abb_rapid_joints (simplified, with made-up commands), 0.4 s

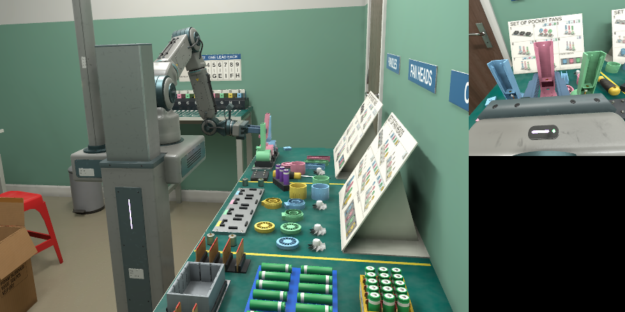R joints 0 59 -13 119 84 -75 -1, 448 -302 936, 0 -100 -7, -100 0 0, 30. Torso joints 583. Base. Camera -1336 -549 1285, 95 20 -24, 20 -98 -4
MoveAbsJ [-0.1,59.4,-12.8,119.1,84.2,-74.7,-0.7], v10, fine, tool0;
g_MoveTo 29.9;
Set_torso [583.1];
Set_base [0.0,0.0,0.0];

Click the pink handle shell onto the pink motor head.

MoveAbsJ [-1.4,66.4,-13.7,115.2,85.9,-79.4,1.8], v80, fine, tool0;
g_MoveTo 1.3;
